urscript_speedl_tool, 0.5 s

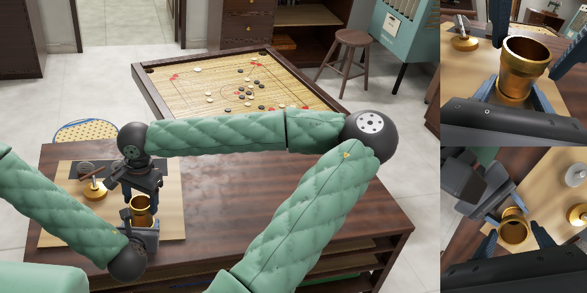R -151 804 746, 0 100 0, -89 0 45, 70. L -151 878 744, 0 42 91, 100 0 0, 68. Camera 904, 4 63 78, 100 -7 0

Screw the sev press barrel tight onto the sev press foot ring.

speedl(in_tool([-0.001, 0.000, 0.000, 0.00, 0.00, -0.20]), a=5) # right
rq_move(94) # right
speedl(in_tool([0.000, 0.000, 0.000, 0.00, 0.00, 0.00]), a=5) # left
rq_move(122) # left
